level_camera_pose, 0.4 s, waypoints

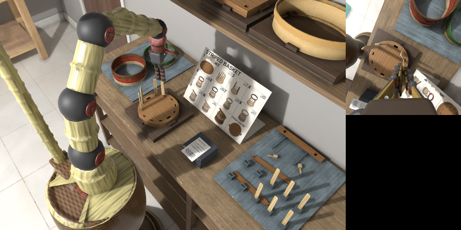R -86 1016 1097, 1 100 2, 36 -2 93, 4. Base. Camera 1223, -2 77 64, 100 3 0
R478754524501600502536498593004 B500500500

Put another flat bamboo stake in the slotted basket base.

R479755525501600502536498593000
